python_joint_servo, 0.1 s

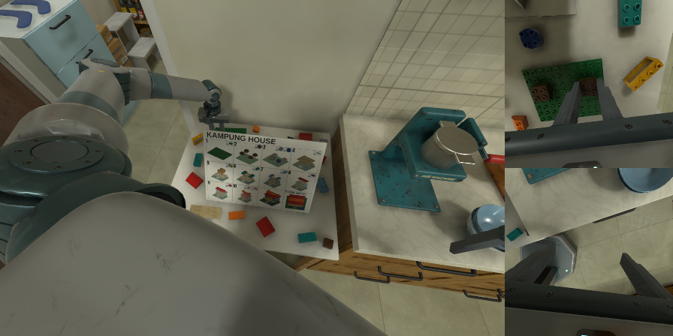R joints 122 65 -136 130 89 -69 61, 443 -359 311, 0 0 -100, 0 -100 0, 128. L joints 57 60 -90 75 80 -58 -130, 557 538 30, 0 0 -100, -53 85 0, 31. Torso joints 829. Base. Head 34 58. Camera 111 39 799, 43 30 -85, 56 -83 0
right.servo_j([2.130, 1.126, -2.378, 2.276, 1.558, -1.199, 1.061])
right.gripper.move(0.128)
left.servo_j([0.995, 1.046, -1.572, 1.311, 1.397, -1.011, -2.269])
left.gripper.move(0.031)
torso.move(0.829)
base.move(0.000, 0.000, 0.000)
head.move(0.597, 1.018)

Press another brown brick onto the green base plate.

left.servo_j([0.997, 1.040, -1.572, 1.310, 1.393, -1.014, -2.262])
left.gripper.move(0.021)
